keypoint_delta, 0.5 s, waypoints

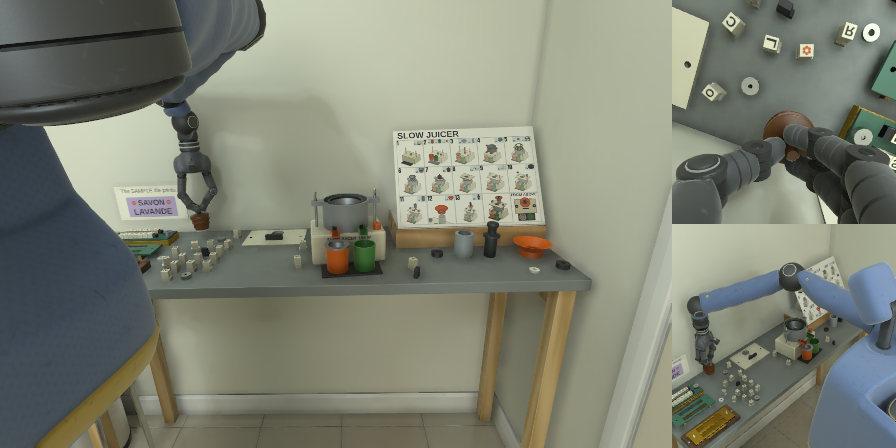R -457 312 1120, 0 100 0, -96 0 -29, 0, tips 0 -9 176, 15 9 177, -15 12 178. Base. Camera 426, -1 33 94, 100 4 0

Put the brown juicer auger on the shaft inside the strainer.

R501500499t500505498i500498499m500495498 B500500500
